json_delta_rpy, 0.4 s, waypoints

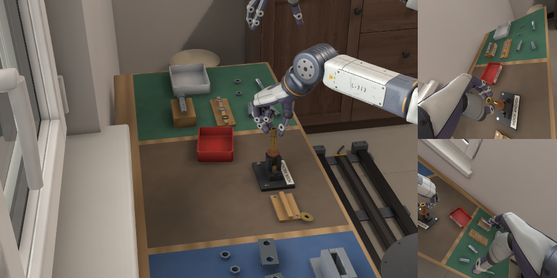R 559 -132 293, 0 0 -100, 100 0 0, 96, tips 15 -12 123, 21 106 124, 4 106 125, -13 107 122, -28 104 102. L 615 103 135, 0 0 -100, -67 74 0, 16, tips 15 -31 124, 24 -63 126, 6 -62 125, -10 -41 63, -22 -40 57. Camera 910 1275 867, -10 -84 -53, -99 14 -3

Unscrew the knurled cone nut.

{"right": {"position": {"x": 0.2, "y": 0.0, "z": -0.1}}, "left": {"position": {"x": 0.4, "y": 0.0, "z": -0.1}, "rotation": {"roll": -0.3, "pitch": 0.4, "yaw": -44.8}, "grip": 0.10, "thumb": {"thumb_x": 0.0, "thumb_y": -5.0, "thumb_z": 0.0}, "index": {"index_x": 0.0, "index_y": 6.0, "index_z": 0.0}, "middle": {"middle_x": 0.0, "middle_y": 4.0, "middle_z": 0.0}, "ring": {"ring_x": 0.0, "ring_y": 0.0, "ring_z": 2.0}, "little": {"little_x": 0.7, "little_y": 0.1, "little_z": 1.8}}}
